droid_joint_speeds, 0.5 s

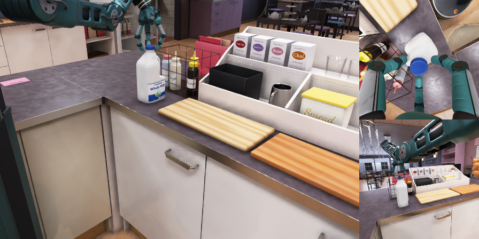R joints -65 71 46 -44 -111 -107, 390 497 1146, 0 0 -100, -89 45 0, 60, tips 0 -38 153, 33 19 153, -33 19 153. Torso joints 734. Camera 313 -793 1430, 15 88 -44, 99 -15 2

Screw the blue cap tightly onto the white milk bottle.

[0.13, -0.40, 0.96, 0.90, 0.47, -1.78, 0.71, 0.000, 0.014, -0.003, -0.010, -0.006, -0.002, 0.010, -0.006, -0.002, 0.000]
